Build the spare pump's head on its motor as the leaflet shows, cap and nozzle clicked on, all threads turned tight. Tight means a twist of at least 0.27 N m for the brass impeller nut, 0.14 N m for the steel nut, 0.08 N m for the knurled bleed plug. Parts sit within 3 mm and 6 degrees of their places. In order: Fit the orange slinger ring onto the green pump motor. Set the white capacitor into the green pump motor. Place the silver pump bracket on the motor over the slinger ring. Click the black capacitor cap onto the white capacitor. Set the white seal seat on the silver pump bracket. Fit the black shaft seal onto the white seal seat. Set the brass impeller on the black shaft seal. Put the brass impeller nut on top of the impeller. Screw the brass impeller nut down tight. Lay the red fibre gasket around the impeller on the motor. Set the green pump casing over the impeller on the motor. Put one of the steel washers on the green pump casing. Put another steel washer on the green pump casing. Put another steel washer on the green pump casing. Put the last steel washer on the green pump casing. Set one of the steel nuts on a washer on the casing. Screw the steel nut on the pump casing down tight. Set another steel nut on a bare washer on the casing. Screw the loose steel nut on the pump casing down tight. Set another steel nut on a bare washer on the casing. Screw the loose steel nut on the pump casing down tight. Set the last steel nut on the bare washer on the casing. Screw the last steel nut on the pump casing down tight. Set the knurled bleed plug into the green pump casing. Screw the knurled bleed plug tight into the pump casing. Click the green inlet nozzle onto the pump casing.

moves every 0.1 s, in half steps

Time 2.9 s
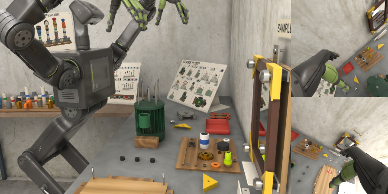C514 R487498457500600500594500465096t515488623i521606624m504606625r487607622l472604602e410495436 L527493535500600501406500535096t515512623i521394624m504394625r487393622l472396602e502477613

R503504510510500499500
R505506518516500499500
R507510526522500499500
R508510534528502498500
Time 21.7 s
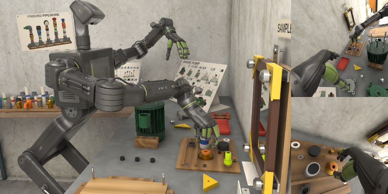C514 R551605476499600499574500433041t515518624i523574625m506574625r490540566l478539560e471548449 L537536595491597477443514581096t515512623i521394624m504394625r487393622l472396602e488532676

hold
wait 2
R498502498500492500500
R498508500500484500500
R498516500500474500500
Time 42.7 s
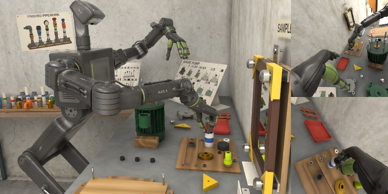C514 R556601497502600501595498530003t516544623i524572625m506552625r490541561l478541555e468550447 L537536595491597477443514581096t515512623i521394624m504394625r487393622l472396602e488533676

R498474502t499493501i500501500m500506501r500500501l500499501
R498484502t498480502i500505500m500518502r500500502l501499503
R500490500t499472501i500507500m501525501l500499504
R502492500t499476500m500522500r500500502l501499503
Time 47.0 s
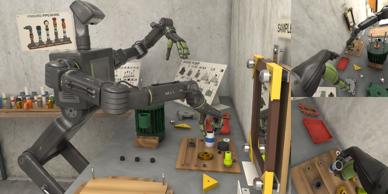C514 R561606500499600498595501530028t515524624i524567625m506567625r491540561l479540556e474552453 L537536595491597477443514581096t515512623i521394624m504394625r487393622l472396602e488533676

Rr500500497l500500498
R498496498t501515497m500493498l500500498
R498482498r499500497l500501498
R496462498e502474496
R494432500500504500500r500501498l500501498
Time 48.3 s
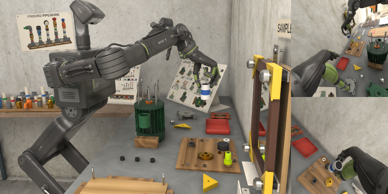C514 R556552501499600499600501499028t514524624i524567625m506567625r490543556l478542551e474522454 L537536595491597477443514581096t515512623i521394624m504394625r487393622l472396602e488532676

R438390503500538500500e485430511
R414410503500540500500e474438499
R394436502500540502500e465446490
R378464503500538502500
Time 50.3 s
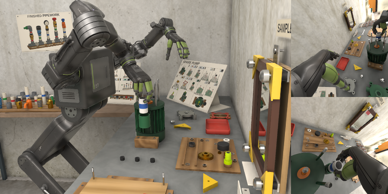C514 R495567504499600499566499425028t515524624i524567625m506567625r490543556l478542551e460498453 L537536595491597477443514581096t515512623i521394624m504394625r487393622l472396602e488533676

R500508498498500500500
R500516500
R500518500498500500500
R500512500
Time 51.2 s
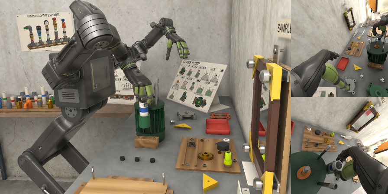C514 R495571504499600497566498425028t515524624i524567625m506567625r490543556l478542551e463500454 L537536595491597477443514581096t515512623i521394624m504394625r487393622l472396602e488533676

R498528500
R498538498
R500536498
R498528498
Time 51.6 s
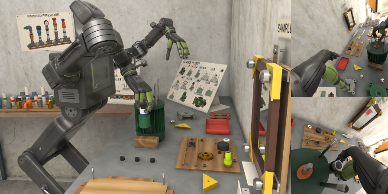C514 R496578504499600497566498425028t515524624i524567625m506567625r490543556l478542551e466504455 L537536595491597477443514581096t515512623i521394624m504394625r487393622l472396602e488533676

R498516500
R498506498
hold
hold
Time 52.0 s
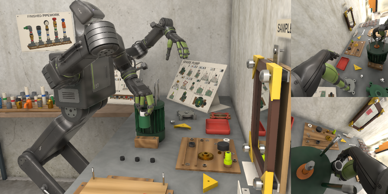C514 R496580504499600497566498425028t514524624i524567625m506567625r490543556l478542551e467505455 L537536595491597477443514581096t515512623i521394624m504394625r487393622l472396602e488532676

R498500500
hold
Lr500502500
Li501500500m501500500r500520501l501508504
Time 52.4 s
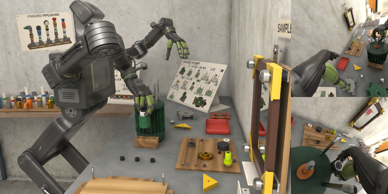C514 R495581504499600497566498425028t514524624i524567625m506567625r490543556l478542551e467505455 L537536595491597477443514581096t515512623i521394624m504394625r488395622l472396602e488532676

Li502500500r501552487l503537506
Lm502500500r502563458l507561486
Li502500500r502544447l507556457
Lr502516459l505528452
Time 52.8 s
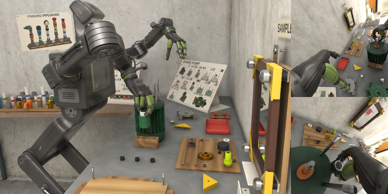C514 R495581504499600497566498425028t514524624i524567625m506567625r490543556l478542551e467505455 L537536595491597477443514581096t515512623i523395624m506394625r489460577l480461579e488533676

Lr501502485l501504470
Lr500500498l500499493
Rt501511498i499494499m500494498 L498500498t500499500m500501500r500500498l500500498
Rt500504499i500498499m500498499 L502514498502504498500r500500498l500500498
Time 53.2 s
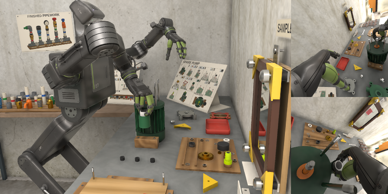C514 R495581504499600497566498425028t514524624i524567625m506567625r490543556l478542551e467505455 L537536595491597477443514581096t515512623i524395624m506394625r490460570l479461562e488533676

R498496498t500499500i500501500m500501500 L508534500504506498500r500500498l500500498
R498482498t500497500i500503500m500503500 L514566501506510498500r500500498
R498462498t500495500i500505500m500505500e482474499 L520592501508514496500
R498434498500496500500t501494500i500508500m500509500r500498504l501498502e466460494 L524610501512520493500
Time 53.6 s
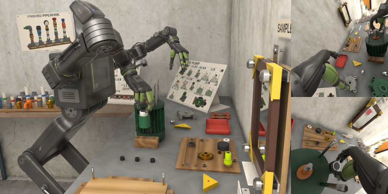C514 R495575504499600497566498425036t514520624i524571625m506571626r490543556l478542551e466503455 L541553596492598483451511586096t515511623i524395624m506395625r490460567l479461560e487535677

R498408496500488498500t501497500i500506500m500506500l500499503 L528618500514524493500
R496388494502474494500i500503500r500498507l501498506 L528620500514524491500
R495380490503460490500t500501500r500500504l500499504 L526620499513524489500
R491378476505446488500r500500503 L526620499513524489500
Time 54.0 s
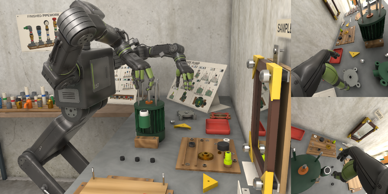C514 R495551503504600499581496442043t515518624i524575625m506576626r490541562l478540556e451495448 L548580596496600494469504595096t515511623i524395624m506395625r490460566l479461560e490536675

R488386457507438488500r500500502l500500502 L526618501512522491500
R482418429509436487500r500500502e361576409 L520598501510516491500e525502485
R479446407509434487500r500500502 L514580501506510494500e521500487
R476474387509438489500r500500502l500500502 L510554499502504496500
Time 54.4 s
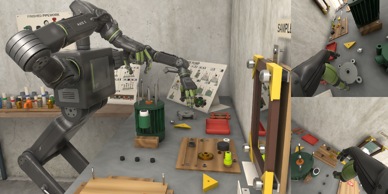C514 R492536488510599511598491485043t515518624i524575625m506576626r490541565l478540558e422510429 L552600596500600500479500598096t515511623i524395624m506395625r490460566l479461560e496537672

R475492375510444491500 L502542502502502498500
R475500377508450494500r500499501 L500524502
R478502387506458494500
R483502415504470496500
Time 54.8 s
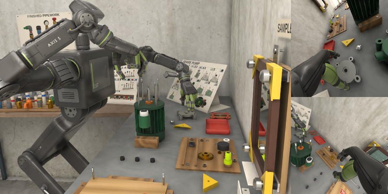C514 R487536463509597522598487517043t515518624i524575625m506576626r490540566l478540560e399530425 L552604597501600501479500598096t515511623i524395624m506395625r490460566l479461560e497538671

R489500445502482498500 L500498500
R494500472
R497500490
hold
R500498502500498500500
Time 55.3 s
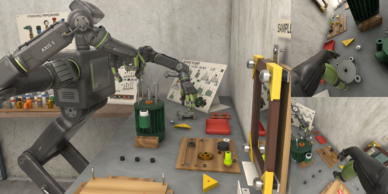C514 R485536458509597523596486523043t515518624i524575625m506576626r490540566l478540560e396532426 L553604597501600501479500598096t515511623i524395624m506395625r490460566l479461560e497538671

hold
hold
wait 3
R500500502 L500498502
hold
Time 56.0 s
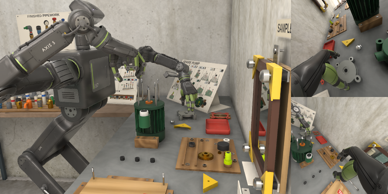C514 R486536458508597523596486524043t515518624i524575625m506576626r490540566l478540560e396532426 L553604597501600501479500598096t515511623i524395624m506395625r490460566l479461560e497538671

hold
L500500500
hold
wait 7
L498512500
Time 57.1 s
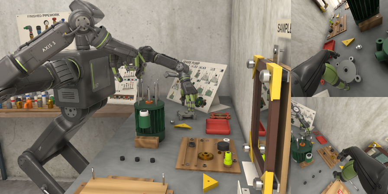C514 R486536458508597523596486524043t515518624i524575625m506576626r490540566l478540560e396532426 L553605597501600500479500598096t515511623i524395624m506395625r490460566l479461560e498538671

L498526500
L498532500
L498530500
L498528500
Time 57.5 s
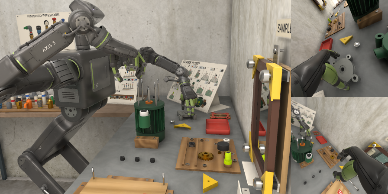C514 R486536458508597523596486524043t515518624i524575625m506576626r490540566l478540560e396532426 L552612597500600501480500598096t515511623i524395624m506395625r490460566l479461560e499539670

L500524502
L500514502
hold
hold
Lt500490501i500507501m500505500
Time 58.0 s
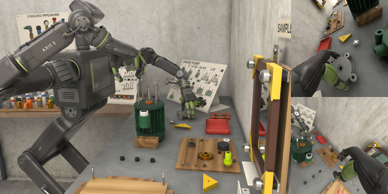C514 R486536458508597523596486524043t515518624i524575625m506576626r490540566l478540560e396532426 L553614597501600500479500598096t515511623i524395624m506395625r490460566l479461560e499540669

Li500508501
Li500507501m500505500
Lt500499500i500505500m500505500
Li500505500m500505500
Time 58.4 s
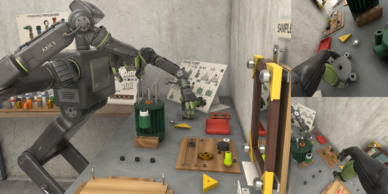C514 R486536458508597523596486524043t515518624i524575625m506576626r490540566l478540560e396532426 L552614597501600500479500598085t515503624i524403625m506402625r490460566l479461560e499540669

Li500499500m500505500
Li500498500m500505500
L498498500m500505500
Lt500492501i500503500m500502500
Lt500480502i499509501m500507500r500500498l500499498
Lt501469500i499514501m500512499r500500497l501500497
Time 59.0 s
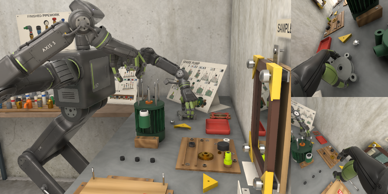C514 R486536458508597523596486524043t515518624i524575625m506576626r490540566l478540560e396532426 L552614597501600500479500598082t515502624i524405625m506405625r490460566l479461559e499540670

Lt501467499i499515501m500516499r500500497
Lr500500497l501500497
Li499516501m500517499r500500497
Lr500500497l500500498
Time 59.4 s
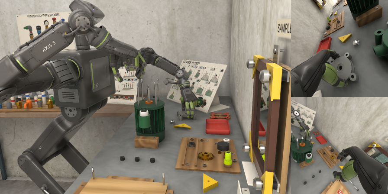C514 R486536458508597523596486524043t515518624i524575625m506576626r490540566l478540560e396532426 L552614597501600501479500598080t515500625i524405625m506405625r490461561l479461555e499540670

Lr500500497l500500498
hold
L500496500r500499497l500499498
L500482500
L498464496
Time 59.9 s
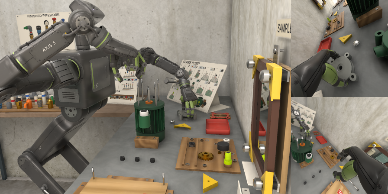C514 R486536458508597523596486524043t515518624i524575625m506576626r490540566l478540560e396532426 L552612597500600501480500598080t515500625i524405625m506405625r490460558l479460553e499540670

L489436485r500499498l500499498
L479410473500502500500
L468394458500504500500
L459390446500506500500r499498499l500499499
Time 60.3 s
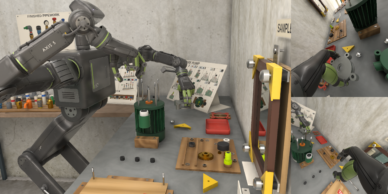C514 R486536458508597523596486524043t515518624i524575625m506576626r490540566l478540560e396532426 L547594590501600501481499598080t515500625i524405626m506405625r490459556l478459551e497537671

L457390440500508500500e511470489
L455390440500508502500
L455390442500508502500
L455392442498508502500
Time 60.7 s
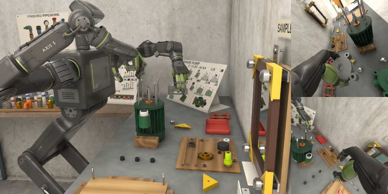C514 R486536458508597523596486524043t515518624i524575625m506576626r490540566l478540560e396532426 L537571577501600501487499599080t515500625i524405626m506405625r490457556l478458550e501531668

L457392442498508500500
R498498500 L455392440500508500500e532448462
L450398435500510500500e533440452
L446408427500510500500e533438446
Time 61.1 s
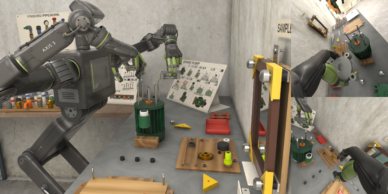C514 R486536458508597523596486524043t515518624i524575625m506576626r490540566l478540560e396532426 L527549564501600501494499600080t515500625i524405626m506405625r490457556l478458550e507520660

L437430417500508502500e535440436
L431448410500508500500e534442428
L425472402498508500500e532446420
L425490402498508500500e525448416
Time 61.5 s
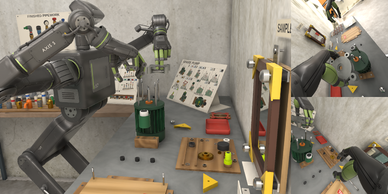C514 R486536458508597523596486524043t515518624i524575625m506576626r490540566l478540560e396532426 L512540544501600501499499600080t515500625i524405626m506405625r490457556l478458550e515508644

L431500414e520454419
L444504431500504500500e512464431
L466510460e508482458
L483518483e507496480
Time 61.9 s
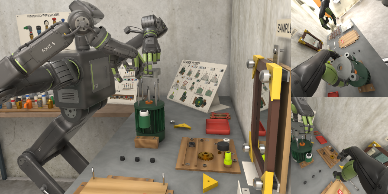C514 R485536458508597523596486524043t515518624i524575625m506576626r490540566l478540560e396532426 L502542530501600501502498600080t515500625i524405625m506405625r490457556l478458550e517500629

L496512498e504502496
Le502502500
hold
hold
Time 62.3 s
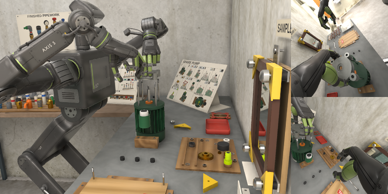C514 R486536458508597523596486524043t515518624i524575625m506576626r490540566l478540560e396532426 L501543530501600501502499600080t515500625i524405625m506405625r490457556l478458550e518500628

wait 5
L498498504
hold
hold
L500496504
hold
hold
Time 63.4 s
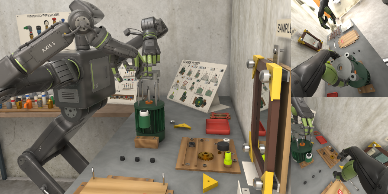C514 R486536458508597523596486524043t515518624i524575625m506576626r490540566l478540560e396532426 L502544531501600501502499600080t515500625i524405625m506405625r490457556l478458550e518500629

L498504500
L498512498
L500516500500500498500
L500512502
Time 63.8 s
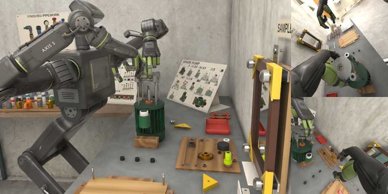C514 R485536458508597523596486524043t515518624i524575625m506576626r490540566l478540560e396532426 L502546530502600501502499600080t515500625i524405625m506405625r490457556l478458550e519501628

hold
hold
hold
L500506504
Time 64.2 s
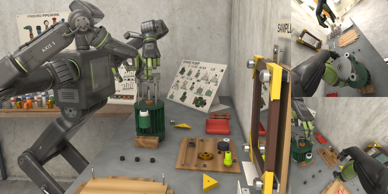C514 R486536458508597523596486524043t515518624i524575625m506576626r490540566l478540560e396532426 L502547530502600501502499600080t515500625i524405626m506406625r490457556l478458550e519501628

L500512504t502470499i498516501m501516499
L498514502
L498512502
L500510502
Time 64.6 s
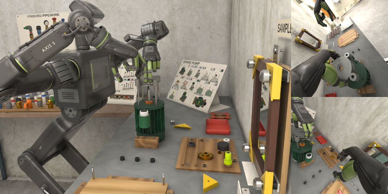C514 R486536458508597523596486524043t515518624i524575625m506576626r490540566l478540560e396532426 L502550530502600501502499600080t515500625i524405626m506405625r490457556l478458550e519502628

L500508504e498500502
Le498498502
hold
hold
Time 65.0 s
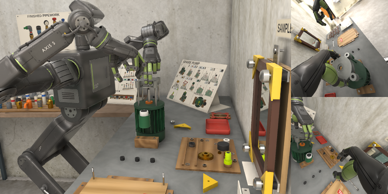C514 R486536458508597523596486524043t515518624i524575625m506576626r490540566l478540560e396532426 L502552530502600501502499600080t516500625i524405626m506405625r490457556l478458550e519502628

hold
L498512502
L498526502
L500538504
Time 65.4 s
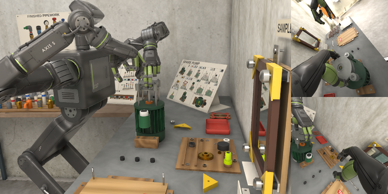C514 R485536458508597523596486524043t515518624i524575625m506576626r490540566l478540560e396532426 L502556530502600501502499600080t516500625i524405626m506405625r490457556l478458550e520504628

L500544504e508514498
L500548502e508512496
L498548502e510516493
L498542502e510516495
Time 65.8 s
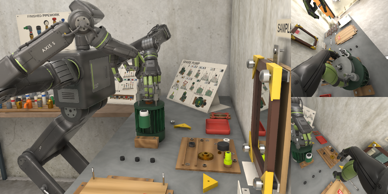C514 R485536458508597523596486524043t515518624i524575625m506576626r490540566l478540560e396532426 L502567530502600501502499600080t516500625i524405626m506406626r490457556l478458550e522507627

L500534502e508512496
L500524502e506510498
L498514504e502506498
L498506504e500502500
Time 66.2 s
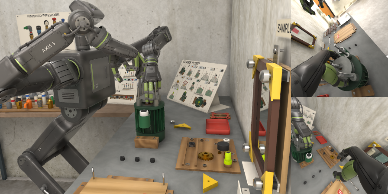C514 R486536458508597523596486524043t515518624i524575625m506576626r490540566l478540560e396532426 L502572530502600501502499600080t516500625i524405626m506406625r490457556l478458550e523509626

Le500498500
hold
L500498502
L500500502t500477500i499512501m500512499
Lt500492501i499504501m500504500
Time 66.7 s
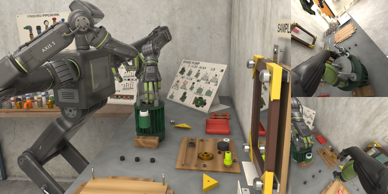C514 R485536458508597523596486524043t515518624i524575625m506576626r490540566l478540560e396532426 L502572530503600501502499600082t515502624i524405626m506405625r490457556l478458550e523509626

Lt500501500i500499500m500499500
Lt500503500i500497500m500497500
Lt500504500i500495500m500495500
Lt500507499i500495500m500492500r500500503l500502504
Li500495500m500494500r500501504l500501503
Lt500503500r500502507l501502506
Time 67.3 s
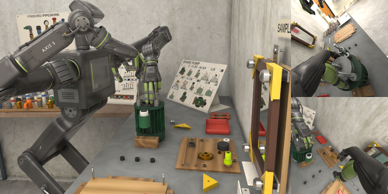C514 R485536458508597523596486524043t515518624i524575625m506576626r490540566l478540560e396532426 L502572530503600501502499600096t515509624i524398625m506397626r490458558l478460553e523509626

Lr500501504l501501502
Lr500500504l501502503
L500496502r500500502l501501503
L500482502r500500502
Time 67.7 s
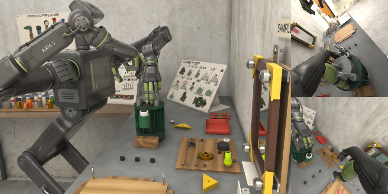C514 R485536458508597523596486524043t515518624i524575625m506576626r490540566l478540560e396532426 L502572530502600501502499600096t515509624i524399626m506397626r490459563l479461557e523509626

L500464502r500500502
L500438502r500500502l500500501
L500418502
L500406502r500501501e480466509
